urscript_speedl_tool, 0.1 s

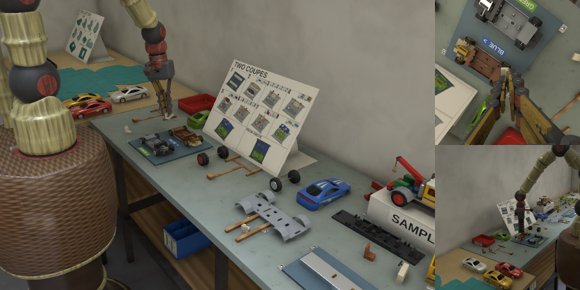R -183 536 1335, 12 99 -4, -95 12 30, 3. Base. Camera 647, 0 46 89, 100 -1 0

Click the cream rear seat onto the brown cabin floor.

speedl(in_tool([-0.025, -0.089, 0.024, -0.05, 0.10, 1.18]), a=5)
rq_move(254)
set_base([0.000, 0.000, 0.00])
